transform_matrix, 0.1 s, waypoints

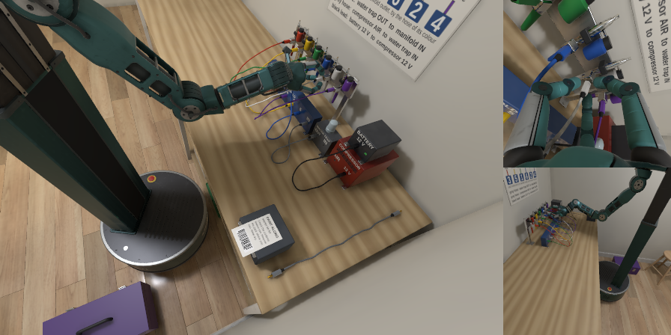R 661 321 935, 86 45 -26, 52 -70 49, 24, tips 0 -20 152, 17 10 153, -18 10 153. Base. Camera 441 -419 1432, 3 55 -84, 99 9 9
matrix: -0.040 0.516 0.856 0.661 0.552 -0.702 0.449 0.321 0.833 0.491 -0.257 0.935; gripper: 0.024; thumb: 0.000 -0.020 0.152; index: 0.017 0.010 0.153; middle: -0.018 0.010 0.153
base: 0.000 0.000 0.000

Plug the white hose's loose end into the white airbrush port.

matrix: -0.099 0.497 0.862 0.660 0.522 -0.712 0.470 0.320 0.847 0.497 -0.189 0.931; gripper: 0.025; thumb: 0.000 -0.021 0.152; index: 0.018 0.010 0.153; middle: -0.017 0.011 0.153
base: 0.000 0.000 -0.001
